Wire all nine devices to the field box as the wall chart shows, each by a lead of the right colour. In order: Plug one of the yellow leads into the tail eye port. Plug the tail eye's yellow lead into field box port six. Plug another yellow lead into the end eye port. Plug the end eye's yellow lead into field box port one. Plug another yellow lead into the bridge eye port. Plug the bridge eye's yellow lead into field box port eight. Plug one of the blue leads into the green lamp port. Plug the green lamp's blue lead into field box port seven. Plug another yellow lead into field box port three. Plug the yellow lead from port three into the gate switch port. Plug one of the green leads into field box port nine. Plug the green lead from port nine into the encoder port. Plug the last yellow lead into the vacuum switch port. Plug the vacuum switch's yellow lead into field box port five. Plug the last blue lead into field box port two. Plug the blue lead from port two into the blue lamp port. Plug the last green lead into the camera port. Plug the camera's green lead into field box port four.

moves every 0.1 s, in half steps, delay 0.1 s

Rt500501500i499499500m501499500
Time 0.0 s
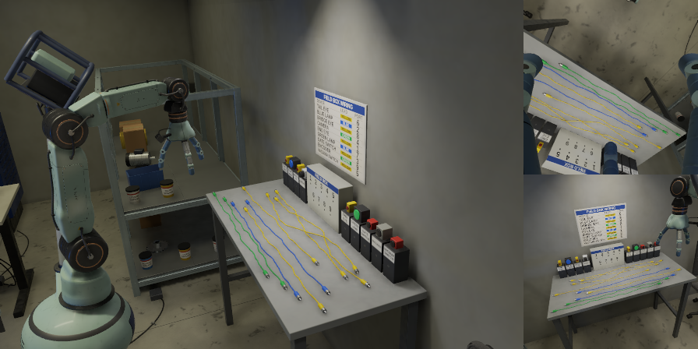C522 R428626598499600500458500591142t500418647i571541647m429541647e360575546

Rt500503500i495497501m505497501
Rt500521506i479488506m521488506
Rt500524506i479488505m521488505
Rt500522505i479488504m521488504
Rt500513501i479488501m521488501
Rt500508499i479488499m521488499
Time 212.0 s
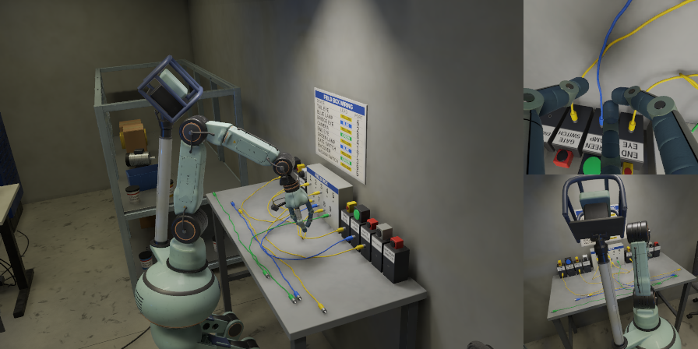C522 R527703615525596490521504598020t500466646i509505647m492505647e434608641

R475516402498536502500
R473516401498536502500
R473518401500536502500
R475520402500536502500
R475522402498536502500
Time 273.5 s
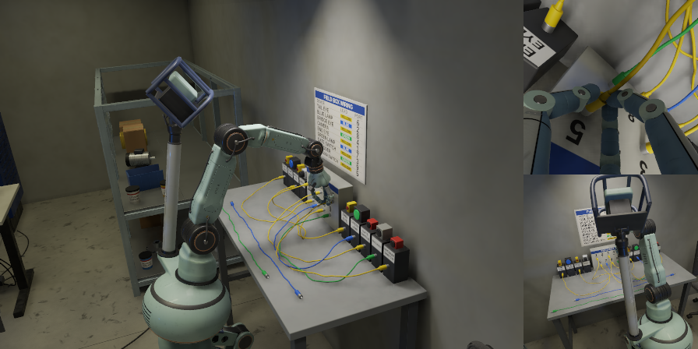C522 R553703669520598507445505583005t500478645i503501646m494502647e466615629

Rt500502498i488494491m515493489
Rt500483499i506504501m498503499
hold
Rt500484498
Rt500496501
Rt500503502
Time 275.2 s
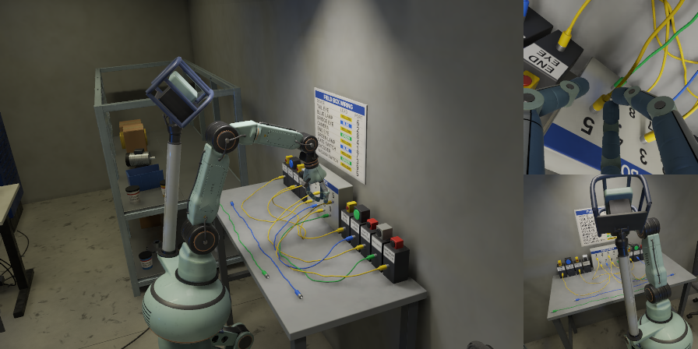C522 R546694659521598504458505591020t500466646i509505647m492505646e455610624

R467494417498536500500
R477504414498538500500
R487512414498538500500
R494518412498536500500
R494520410498536500500
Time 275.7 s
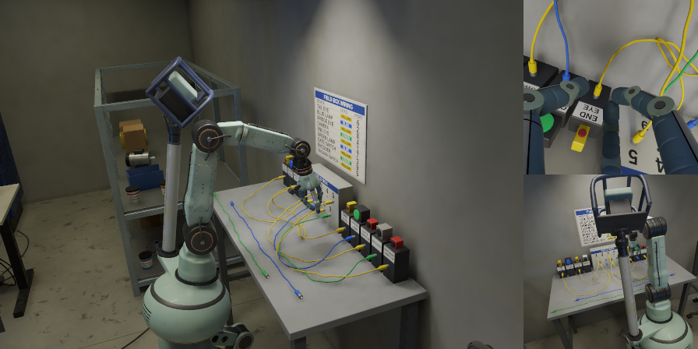C522 R540695635522597496492506599020t500466646i509505647m492505646e446608620

R494522410498538500500
R494522410498538500500
R494520412498536500500
R487520414498536500500
R480520412498538500500
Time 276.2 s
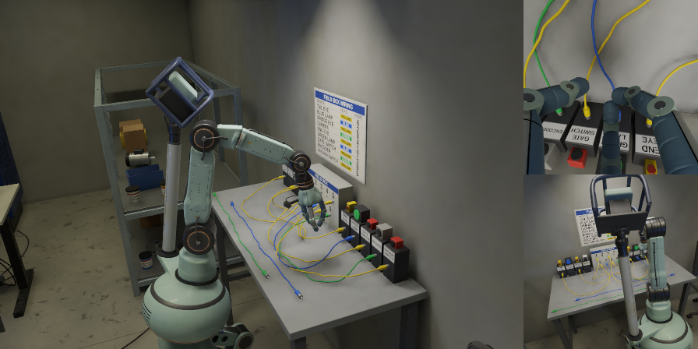C522 R538701611520597489526506596020t500466646i509505647m492505646e445608620

R470520411498536500500
R460520408498536500500
R452524409498536498500
R449526412498534498500
R455534415498534500500
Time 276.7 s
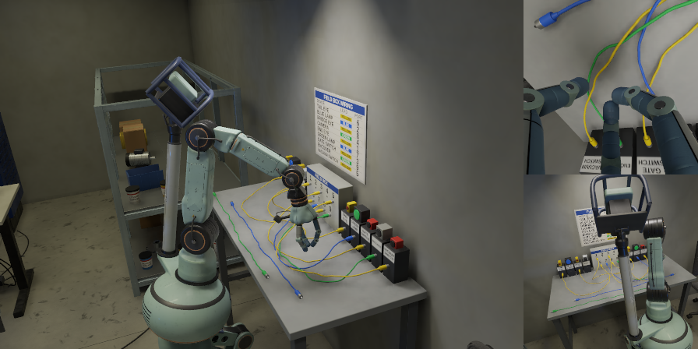C522 R527707586516597483557505582020t500466646i509505647m492505646e442608621

R461542418498536502500
R470548425498536502500
R477550432498534500500
R485544448498526500500
R491534464498518500500
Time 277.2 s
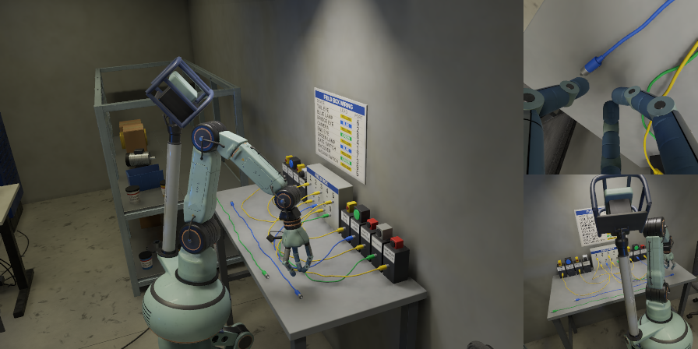C522 R519719567510597479579505561020t500466646i509505647m492505646e451609618

R494518481498510500500
R499506494498504500500
R500500500
hold
hold
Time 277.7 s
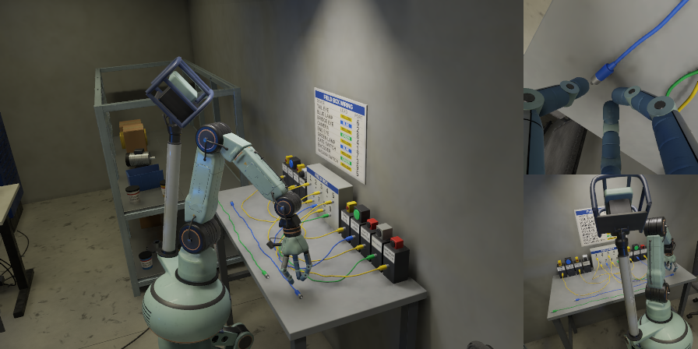C522 R518721565509597477582506557020t500466646i509505647m492505646e453609617

hold
R500520500
R500540500500498500500
R500550500
R500550500
R500542500
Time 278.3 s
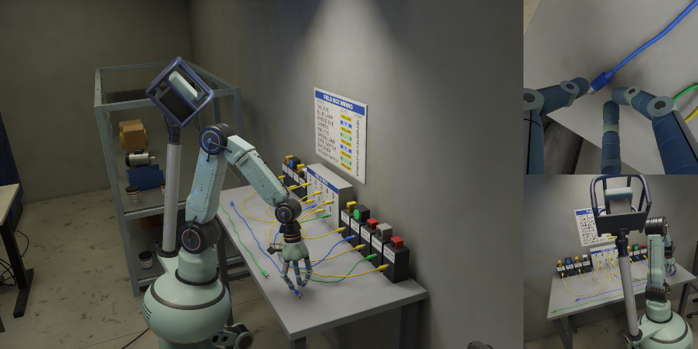C522 R518730565509597478581506558020t500466646i509505647m492505646e459611614

R498532502
R500518502
Ri506503504
Rt500501501i510506506m501501501
Ri512507507
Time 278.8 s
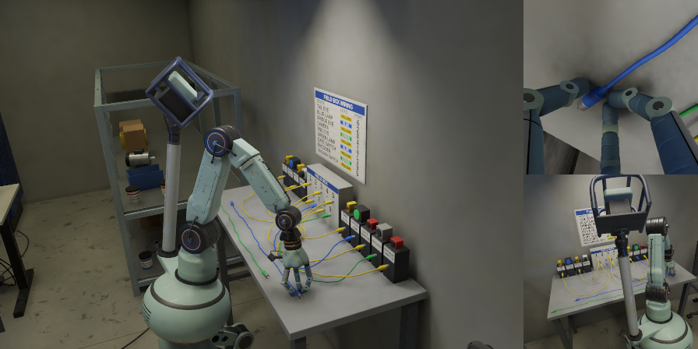C522 R518734565510597477581506558017t500466647i505503644m491505646e461611613

Rt500504500i500500502m504498500
Rt500505500i499500502
Rt500506500i499499502m505498500
Rt500505500m505498500
Rt500506500
R496514497t500501500i501502501m503500499
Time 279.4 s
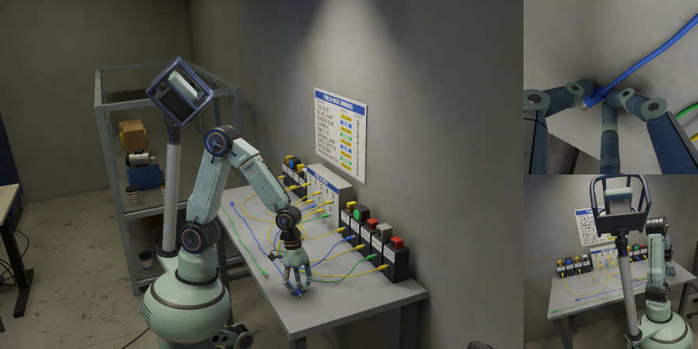C522 R518734565510597477581505558011t500472647i504501646m492503647e461611613

Rt500513495i486494491m517492489
Rt500524488i474486477m530484475
Rt500532482i466481464m538480462
Rt500529484m537481464
Ri467482466
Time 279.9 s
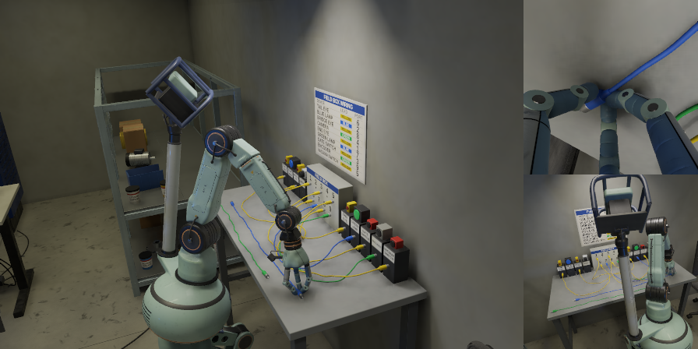C522 R518734565510597477581505558005t500478645i502501644m493501646e461611613

Rt500509495i481490485m523490484
Rt500483499i506504502m499504501
Rt500484498
Rt500484498m498505501
Rt500496501i506506504m498508503
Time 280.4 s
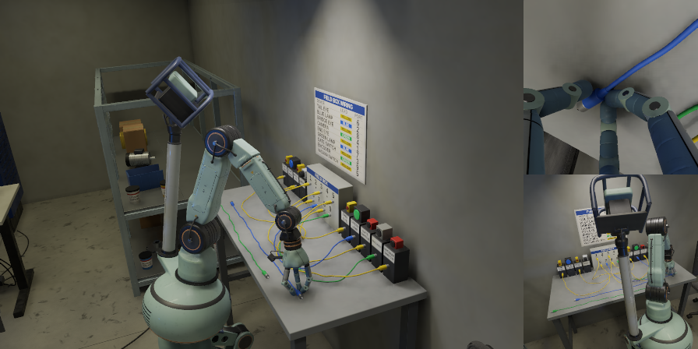C522 R518734565510597477581505558017t500464643i504501644m492502645e461611613

Rt500504502i510510506m498510504
Rt500508502i514513508m498512505
Ri516515508m499512505
Ri517515508m498513504
Rt500502500i518515508m497513504
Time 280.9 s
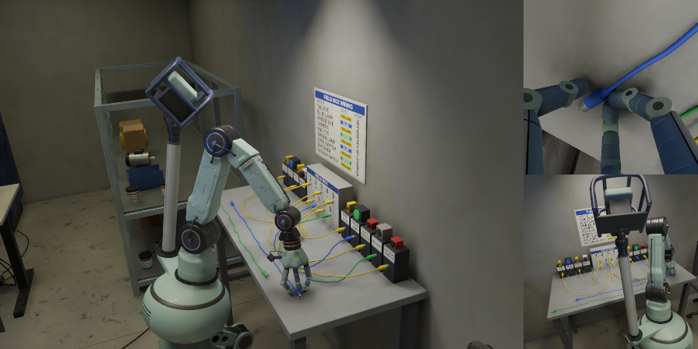C522 R517734565510597477581506558016t500467645i506504645m492505647e461611613

hold
hold
R502504500
R502496498502502502500
R502496498502504502500i502498501m500491497
R502502498500506500500i499493499m501488496
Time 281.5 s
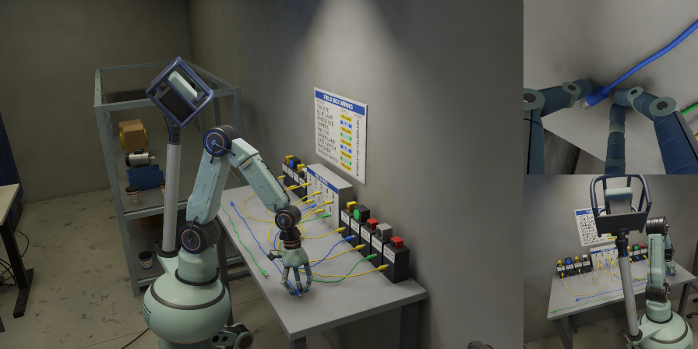C522 R518732564509597477582506557027t500469645i511509648m490516650e460611613

R502508498i496489497
R500510500i495489496m501498499
R500512500
R500514500i499500500
Ri502509503m500501501
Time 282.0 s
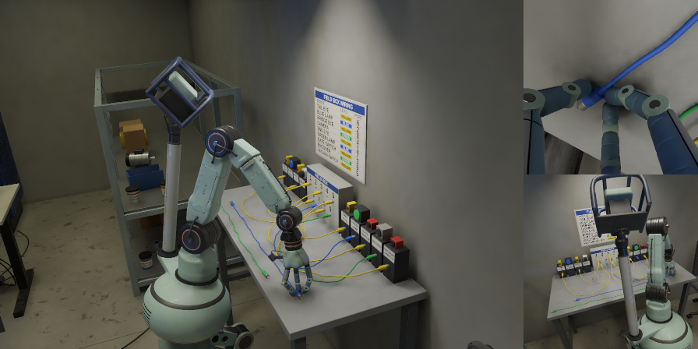C522 R518734564509597477583506556015t500469645i506497644m492504646e462612613

Rt500501499i505517505m499502503
R498512500t500502498i508523505m499503503
Rt500501499i509524506m500503503
Rt500500502i502501503m504498500
Rt500499503i502494502m505498500
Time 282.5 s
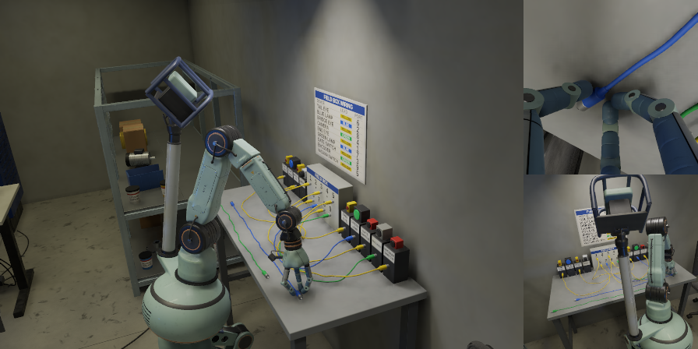C522 R518734564509597477583505556018t500470644i503511645m491504647e461612613

Rt500500502
Rt500503501i501494502
Rt500505500
Rt500505500
Rt500505500m502501499
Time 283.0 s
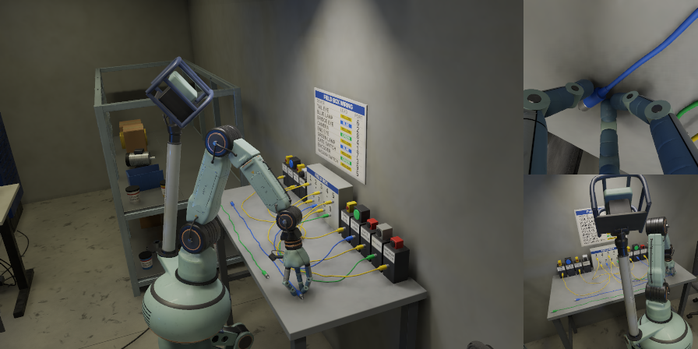C522 R519734565510597477583505556012t500473647i502506646m492502647e461612613

Rt500501500i504497501m503501499
Rt500512495i489488491m519493489
Rt500523489i477481478m532485475
Rt500531482i468477465m540481461
Rt500528483m539481462
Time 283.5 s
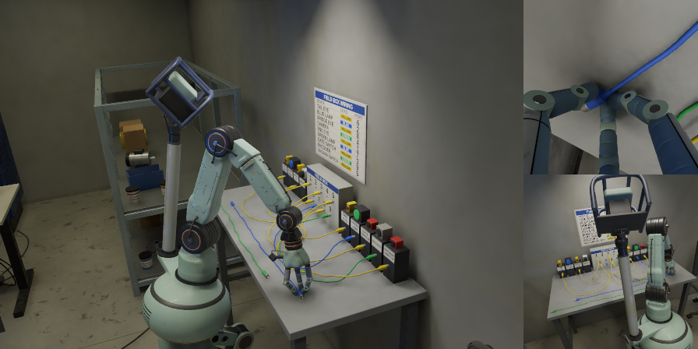C522 R519734564510597477583505556006t500478645i501503645m492501646e461612613

hold
R496508497t500527484
R496490499
R500468500
R505446507t500524487i472481471m538483466
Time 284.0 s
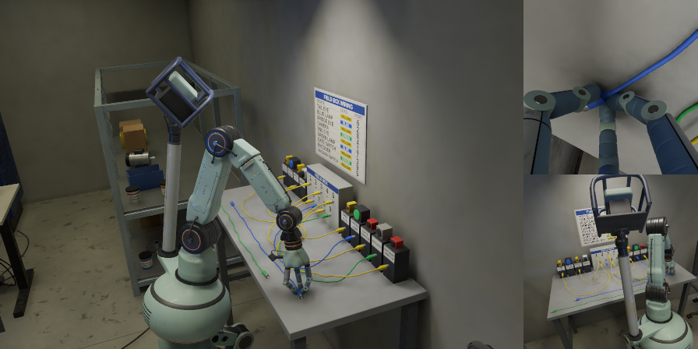C522 R518732564509597477583506556006t500479644i500503644m491500647e459611614

R509440519500496500500t500518491i478484479m532486475
R520448547500486500500t500520490i477483478m534486473
R529460572500476502500t500518491i478484479m532486475
R535466587502470502500t500520490i476484478m534486473
R538468594502468500500t500523487i474482473m537484468
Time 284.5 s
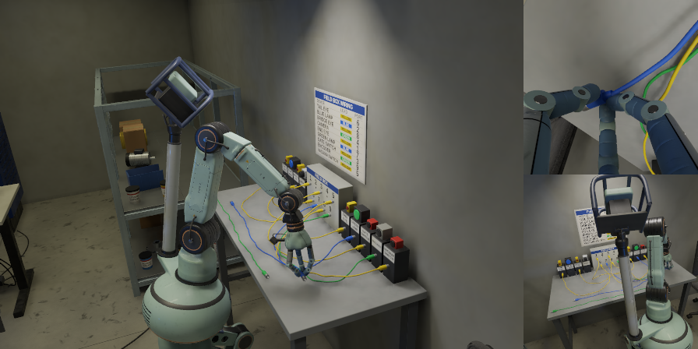C522 R523719576511597478575507566006t500479645i500503644m491500647e450609619

R538470594502470498500t500526485i471480468m539482463
R534472595502470500500t500527484i470480466m541482461
R527470599502468500500
R515468599502466500500i470480467
R497466600502466500500
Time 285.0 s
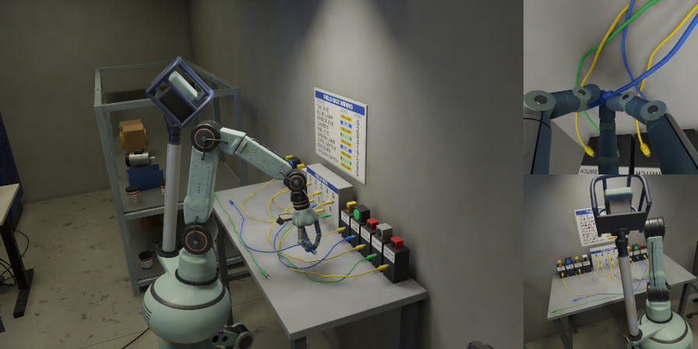C522 R532710602517597482553507584006t500479644i500503644m491500647e445608620

R481468598502466500500
R465470594502466500500
R455470591502466500500
R451472592502468500500
R453476595502468500500
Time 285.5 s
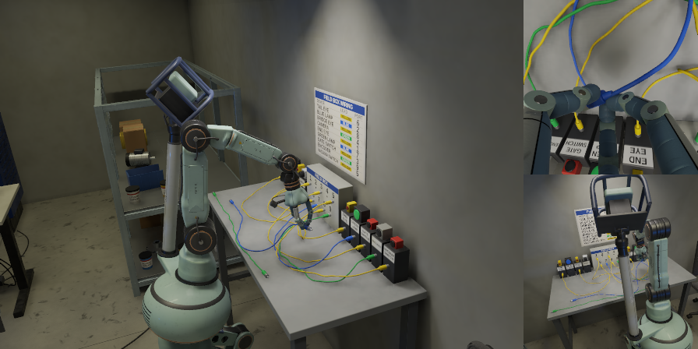C522 R525702628522597488524507597006t500479644i500503644m491500647e433606616

R463482598502466500500
R472488601502466502500
R484494605502464502500
R492500608502462502500
R500506605504464501500
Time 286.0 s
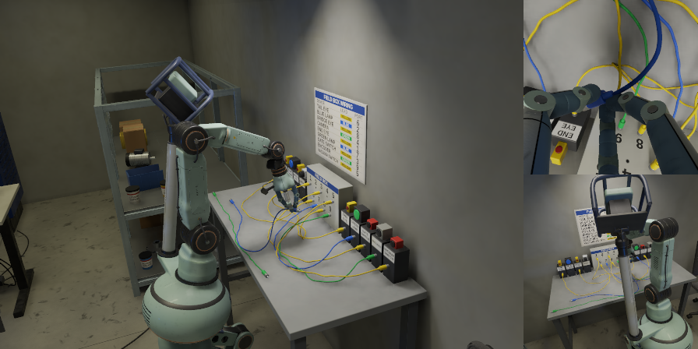C522 R517698655524597495492507599006t500479644i500503644m491500647e436606612

R508510606504466501500
R512512607502466500500
R512514607502464500500
R512512605502464500500
R518512603502466500500
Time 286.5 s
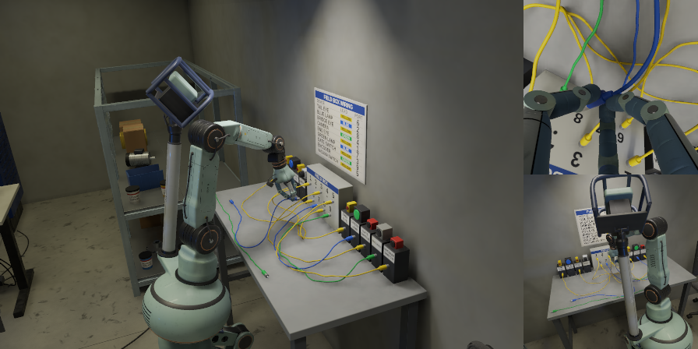C522 R519700684524597503461506592006t500479644i500503644m491500647e450609624

R536518590502474500500
R551522571502482500500
R552520545
R545516524
R525508507
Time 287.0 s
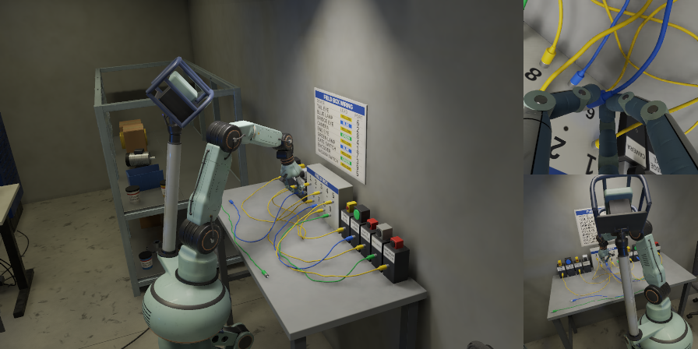C522 R530705703522597507446506584006t500479644i500503644m491500647e462616637

Rt500521489i475483475m537486469
Rt500518492i479485480m534488475
hold
Rt500518491m532486475
hold
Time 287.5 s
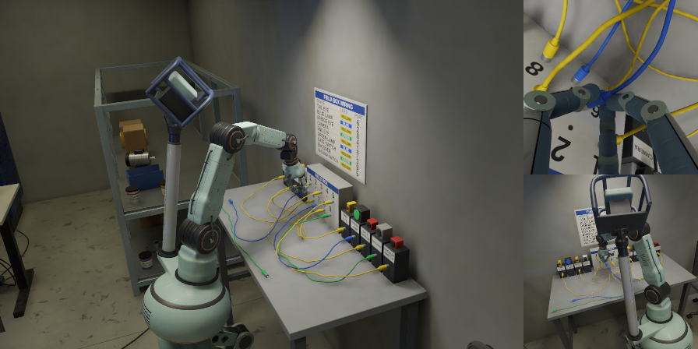C522 R532705704523597508446506584006t500478645i500503644m491500647e462616637

Ri478485480
hold
hold
R504496503500492498500
R507492505501484496500
R511488506501478494500
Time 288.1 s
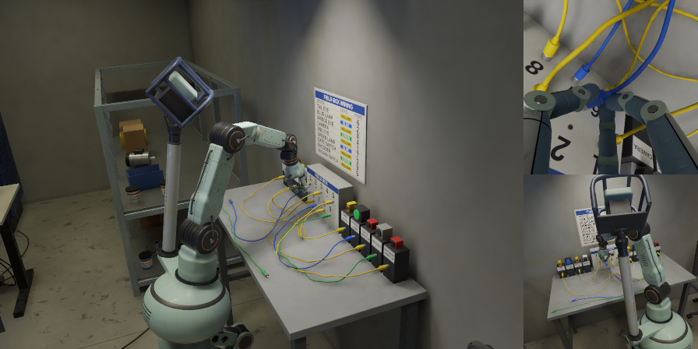C522 R532705704523597509443506582006t500478645i500502644m491500647e462616637

R513488506503478494500
R515490506503484494500
R515494506501492496500
R510498503
hold
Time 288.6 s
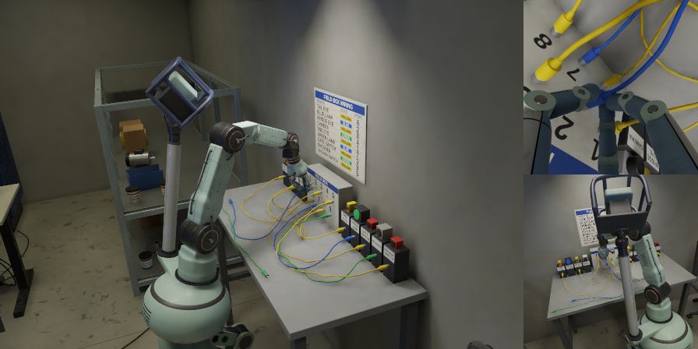C522 R536702706526596514432508573006t500478645i500502644m491500647e463616637

R500500500
hold
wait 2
R502500500
R506500501
R510500503
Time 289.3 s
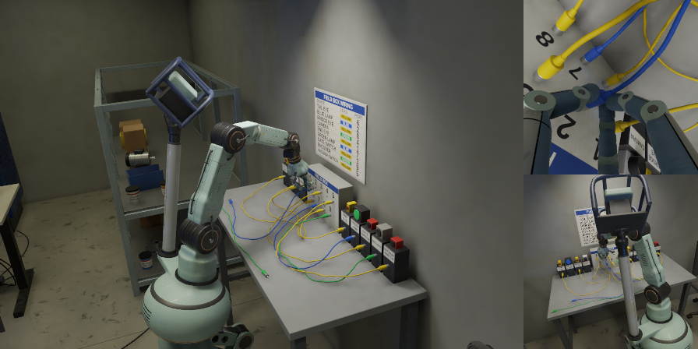C522 R537702706526596514432508573006t500478645i500502644m491500647e463616637

R509500505
R511502506
R516500504t500521489i476484477m534485472
R520500505t500523487i473482473m537484468
R519500507t500526485i471481468m539482463
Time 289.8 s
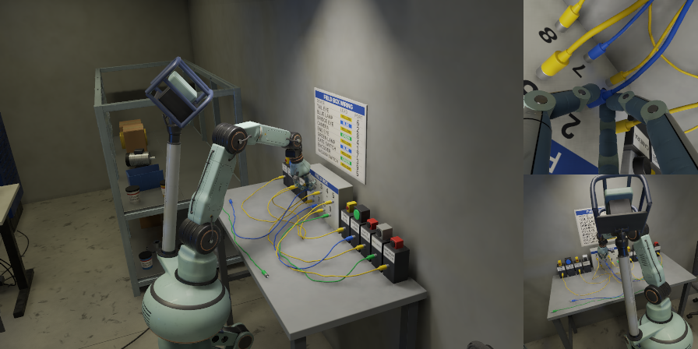C522 R539702707525596513432508573005t500479644i501503644m492501647e465617639

R517500506t500527484i469480466m540481461
Rt500526485
hold
hold
hold
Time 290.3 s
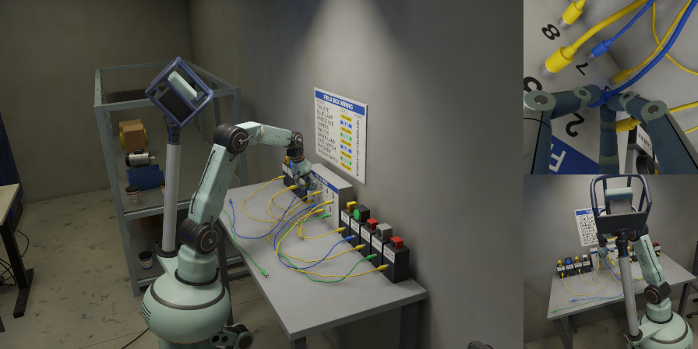C522 R540702707525596514432508573005t500480644i500503644m492501647e466618640

hold
R504502501
R498502498
hold
hold
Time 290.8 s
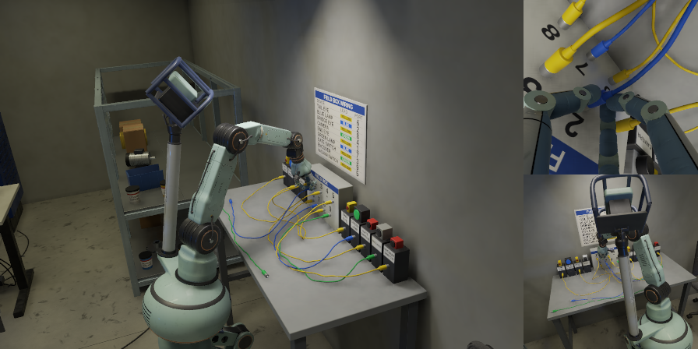C522 R540702707526596514432508573005t500480644i500503644m491501647e465617639

hold
hold
Rt500505496i487490489m521490486
Rt500483500i509502503m501500500
R500500500t500484499
Rt500484498m500501500
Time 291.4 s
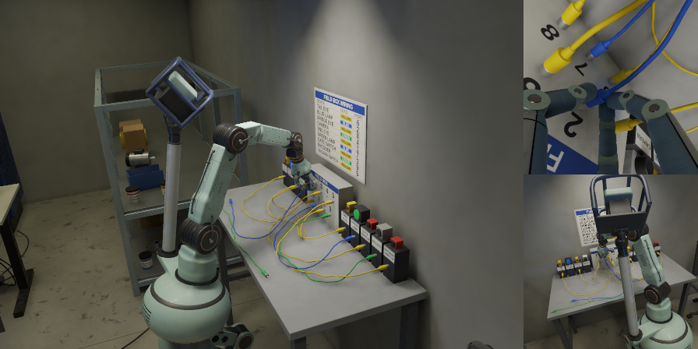C522 R539702707526596514432508573016t500468644i506504646m492501648e465617639

Rt500496501m500501500
Rt500505501
Rt500508502m500499499
hold
Rt500503500m501498499
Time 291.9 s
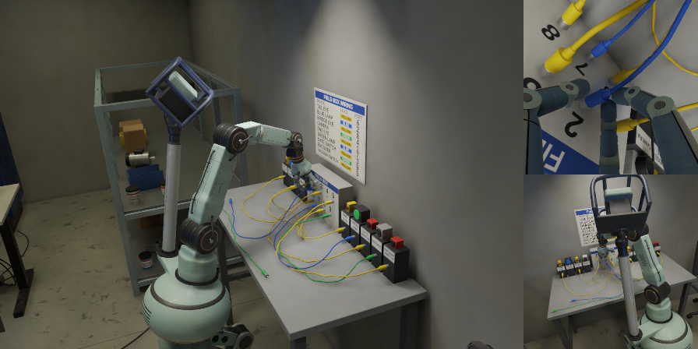C522 R540702707526596514432508573017t500469645i509505647m491502647e465617639

Rm501497499
hold
Rm501497500
R500498498m502497500
R494482497m502497500
R484464496500498500500
R461460503500488500500m502499499
R438468514500478502500t500498501m499503500
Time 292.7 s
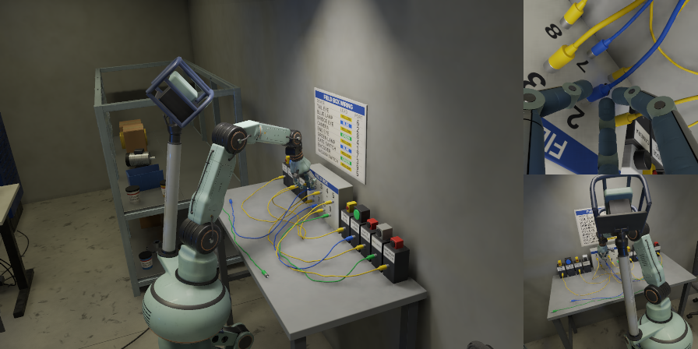C522 R537697707526596514431508572015t500470644i509505647m493499647e462615636

R422476524498470502500t500497502m499505500
R413482531498466502500m498505500
R411496534498464502500t500498501
R410508538500464502500
R412518541500466502500
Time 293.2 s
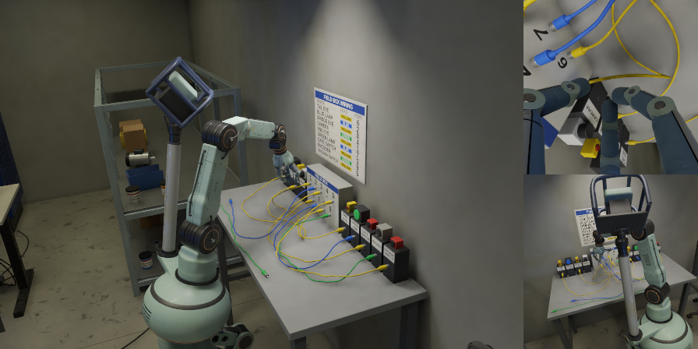C522 R514693714520596520413508548019t500467646i509505647m492504647e454612632

R412522543500464502500
R411524545500464502500
R413524543498464502500
R413524543498464502500
R412524543500464502500
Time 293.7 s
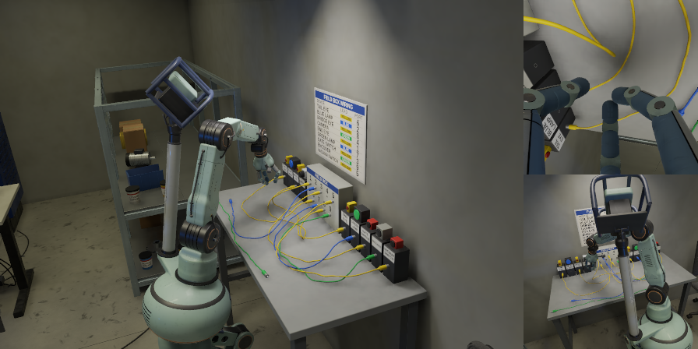C522 R490699726512596523402509516019t500466646i509505647m491504647e452612635

R413524543500464502500
R413524543500464502500
R413526543500464502500
R416530541500464502500
R418536541500464502500
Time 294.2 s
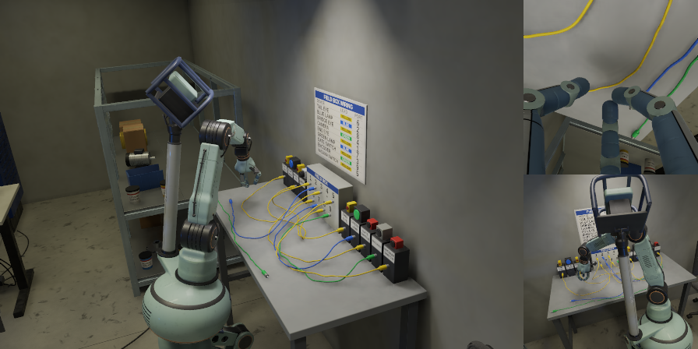C522 R466706738503597525402508482019t500466646i509505647m491504647e450614643

R422544540500466502500
R428550537500466502500
R435552532500468502500
R450544526500474502500
R465534518500482502500
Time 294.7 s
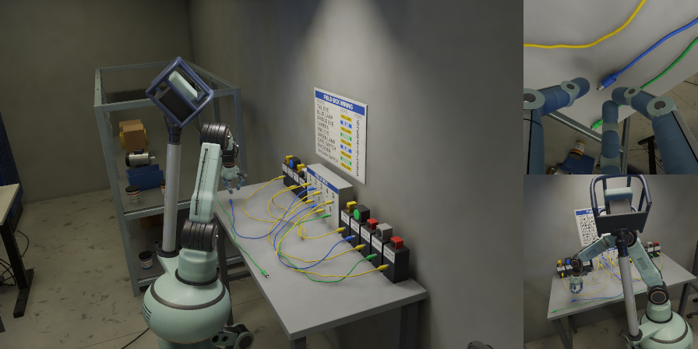C522 R446719748495597523412507453019t500466646i509505647m491504647e448619656

R483518508
R494506501500496500500
R500500498
hold
hold
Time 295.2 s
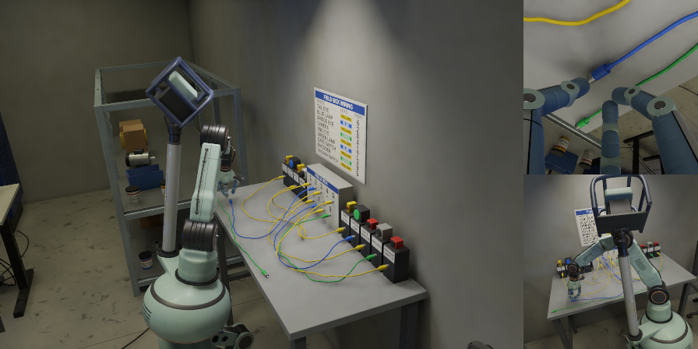C522 R443722749493597523415506447019t500466646i509505647m491504647e448620658

hold
R502518502502502500500
R501538504502504500500
R501548504500504502500
R502550502
R502544500
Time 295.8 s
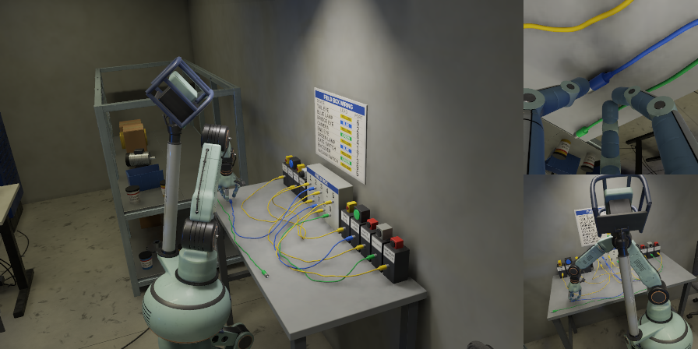C522 R443730750492597523414505449019t500466646i509505647m491504647e448623662

R500532500
R500518500
Ri506503503m500501499
Ri509506505m501503500
Ri512508506m502504500
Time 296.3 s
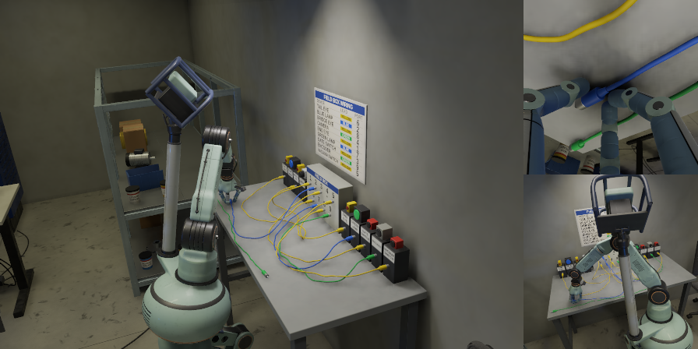C522 R444734750492597524414506449017t500467646i505504644m491505646e449624663

Rm503505501
Ri514508507
Ri514508507m503505501
Rt500504500i500499502m504497500
Rm504497500
Rt500505500i499499502m504497500
Rt500505500i498499501
Ri498500501
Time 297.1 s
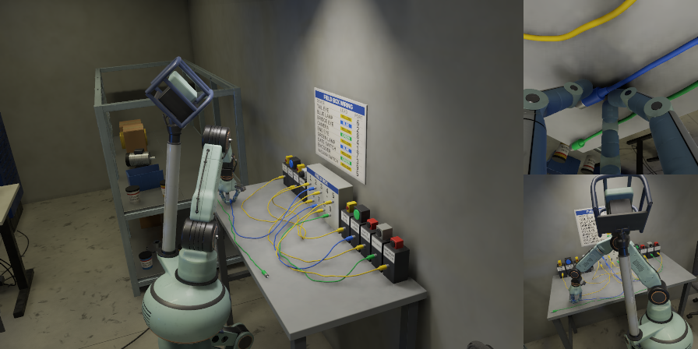C522 R443734750492597524414506449012t500471646i505502645m492503647e449624663

Rt500505500
Rt500507497i492496495m512494493
Rt500519492i478488483m526486480
Rt500529484i467482467m538479464
Rt500529483i465482465m539480462
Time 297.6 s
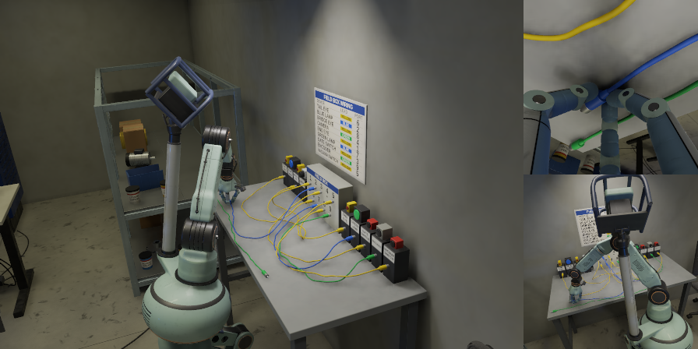C522 R443734750492597524414506449006t500478645i503500645m493502646e449624663

Rm538480463
Rt500502497i487494490m518492488
Rt500482500i506505502m498503501
hold
R502512500t500481499m497506501
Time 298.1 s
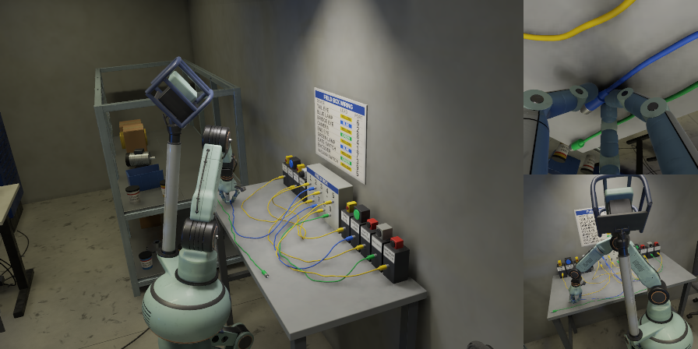C522 R443734750492597524414506449012t500470644i505500644m493502646e449624663

Rt500497500i505506503m496508502
Rt500506501i509510505m496510503
Rt500510501i512513507m496511504
Rt500507501i513514508m497510505
Ri514514507m499507504
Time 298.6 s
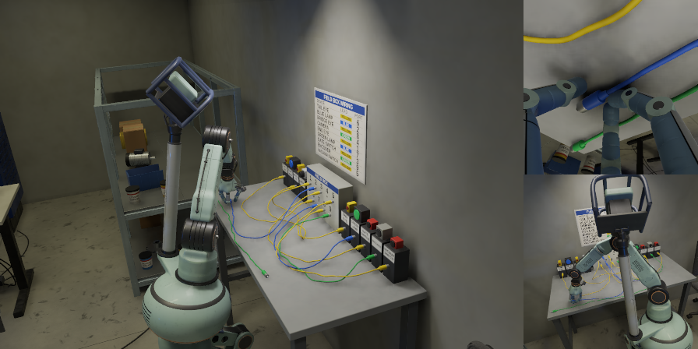C522 R444734750492597524414506449018t500467645i505503644m491507646e449624663

Ri515514507m500503503
Ri517513507m499501503
R496516497498500500500
hold
R498514498
